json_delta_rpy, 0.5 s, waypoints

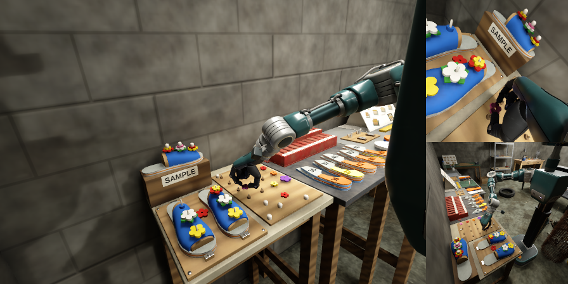R 526 -21 58, 0 0 -100, 88 47 0, 11, tips 17 28 107, 18 63 108, 6 43 65, -10 41 58, -21 40 53. Base. Camera 39 289 419, 87 -38 -32, -42 -90 -10

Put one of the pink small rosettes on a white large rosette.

{"arm": {"position": {"x": -24.6, "y": 106.4, "z": 49.1}, "rotation": {"roll": -0.3, "pitch": 0.3, "yaw": 16.2}, "grip": 0.07, "thumb": {"thumb_x": -0.6, "thumb_y": 1.6, "thumb_z": -1.3}, "index": {"index_x": 0.8, "index_y": -4.7, "index_z": -1.9}, "middle": {"middle_x": 0.0, "middle_y": 1.0, "middle_z": -0.8}, "ring": {"ring_x": -1.0, "ring_y": 1.0, "ring_z": -0.9}, "little": {"little_x": 0.0, "little_y": 1.0, "little_z": -0.9}}, "base": {"forward": 0.0, "left": -0.1, "turn_left": 0.0}}
